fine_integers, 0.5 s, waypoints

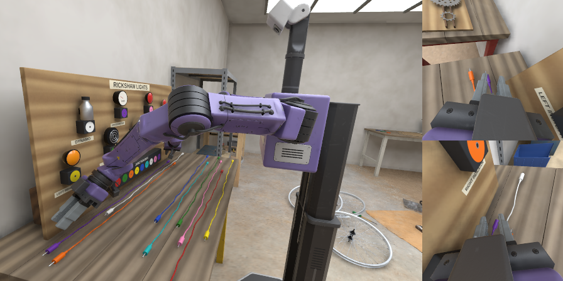R 648 -308 72, 43 -62 -65, -87 -49 -11, 26. L 663 419 75, 40 64 -65, 89 -46 10, 24. Base. Camera 192 827 435, 17 -96 -22, -98 -19 6
64838,-30826,7226,21987,-13574,10901,2606,66262,41893,7543,-21636,-13860,-10661,2441,0,0,0

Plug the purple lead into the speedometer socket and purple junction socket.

65763,-31303,6795,21843,-13399,10903,2606,67105,43771,6806,-21258,-13929,-10577,2441,0,0,1
